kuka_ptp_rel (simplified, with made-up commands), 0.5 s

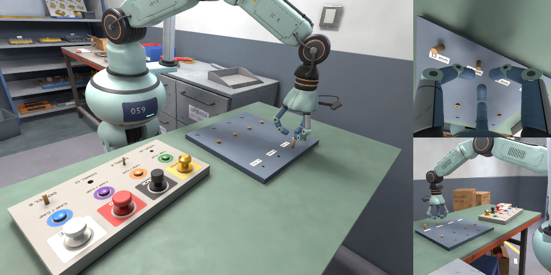R joints -25 56 59 -5 58 115, 579 279 62, 0 -1 -100, 5 -100 1, 26, tips 0 -21 132, 18 11 133, -18 10 133. Torso joints 282. Base. Camera 922 -316 383, -70 53 -47, 59 81 4

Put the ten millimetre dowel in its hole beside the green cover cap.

PTP_REL {A1 -0.55, A2 1.78, A3 -2.27, A4 -0.08, A5 0.54, A6 0.55}
GRIP(26.1)
